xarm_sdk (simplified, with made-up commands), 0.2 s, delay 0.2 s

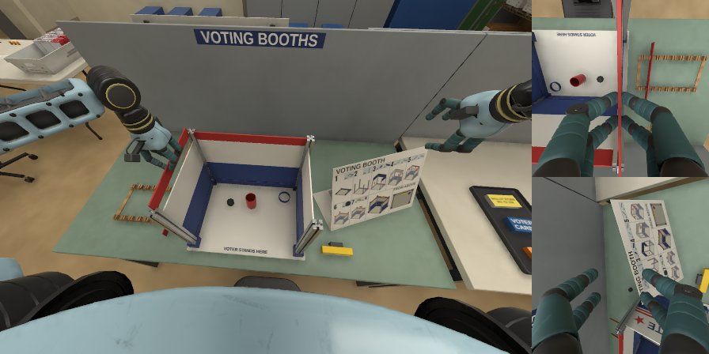R 487 -397 478, 52 -7 -85, -85 0 -52, 56, tips 19 -37 131, 19 36 131, -19 36 131, -19 -36 131. L 430 307 369, 1 -3 -100, 1 100 -3, 0, tips 19 6 130, 19 -7 131, -19 -7 131, -19 6 130. Base. Camera 124 5 777, 55 4 -83, 7 -100 0
right.set_servo_cartesian([487.5, -396.7, 478.4, -148.3, -3.5, -92.2])
right.set_gripper_position(430)
right.move_thumb(19.1, -36.6, 130.9)
right.move_index(18.6, 36.1, 130.8)
right.move_middle(-18.6, 36.2, 131.2)
right.move_ring(-18.6, -36.2, 130.9)
left.set_servo_cartesian([430.3, 307.2, 368.7, -178.4, 0.4, 179.6])
left.set_gripper_position(0)
left.move_thumb(18.6, 5.6, 130.4)
left.move_index(18.6, -7.3, 130.9)
left.move_middle(-18.6, -7.1, 131.2)
left.move_ring(-18.6, 6.0, 130.1)
base.move(0.0, 0.0, 0.0)

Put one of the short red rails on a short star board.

right.set_servo_cartesian([487.3, -396.8, 478.4, -148.4, -3.5, -92.2])
right.set_gripper_position(433)
right.move_thumb(19.1, -37.1, 130.9)
right.move_index(18.6, 36.5, 130.7)
right.move_middle(-18.6, 36.6, 131.2)
right.move_ring(-18.6, -37.0, 130.9)
left.set_servo_cartesian([433.6, 304.4, 369.1, -178.4, 0.3, 178.5])
left.move_thumb(18.6, -20.5, 113.4)
left.move_index(18.6, 31.6, 97.0)
left.move_middle(-18.6, 32.4, 98.8)
left.move_ring(-18.6, -29.0, 103.1)
base.move(0.0, -0.1, 0.0)
